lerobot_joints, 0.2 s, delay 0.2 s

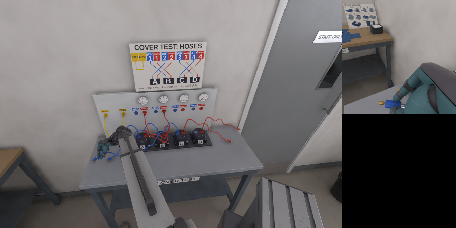R joints 39 82 109 47 -66 -28, 637 -266 962, 11 56 -82, 98 -22 -2, 0, tips 13 36 122, 17 57 121, 7 32 70, -7 29 63, -17 29 68. Torso joints 699. Base. Head -64 35. Camera -8 91 1696, 35 -74 -58, -90 -43 0
{"j1.pos": 38.8, "j2.pos": 82.4, "j3.pos": 109.5, "j4.pos": 47.0, "j5.pos": -65.7, "j6.pos": -27.7, "grip.pos": 0, "thumb_x.pos": 12.7, "thumb_y.pos": 35.9, "thumb_z.pos": 122.4, "index_x.pos": 17.4, "index_y.pos": 57.1, "index_z.pos": 121.3, "middle_x.pos": 6.9, "middle_y.pos": 32.4, "middle_z.pos": 70.3, "ring_x.pos": -7.5, "ring_y.pos": 29.2, "ring_z.pos": 63.3, "little_x.pos": -16.9, "little_y.pos": 28.8, "little_z.pos": 68.2, "t1.pos": 698.8, "forward.pos": 0.0, "left.pos": 0.0, "turn_left.pos": 0.0, "pan.pos": -64.3, "tilt.pos": 35.2}

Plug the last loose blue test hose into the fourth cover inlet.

{"j1.pos": 37.5, "j2.pos": 83.2, "j3.pos": 130.6, "j4.pos": 48.2, "j5.pos": -70.2, "j6.pos": -32.0, "grip.pos": 0, "thumb_x.pos": 18.5, "thumb_y.pos": 63.2, "thumb_z.pos": 109.4, "index_x.pos": 20.7, "index_y.pos": 34.4, "index_z.pos": 111.6, "middle_x.pos": 6.9, "middle_y.pos": 32.6, "middle_z.pos": 71.1, "ring_x.pos": -8.2, "ring_y.pos": 29.3, "ring_z.pos": 63.5, "little_x.pos": -14.7, "little_y.pos": 29.4, "little_z.pos": 68.1, "t1.pos": 698.8, "forward.pos": 0.0, "left.pos": 0.0, "turn_left.pos": 0.0, "pan.pos": -64.3, "tilt.pos": 35.2}
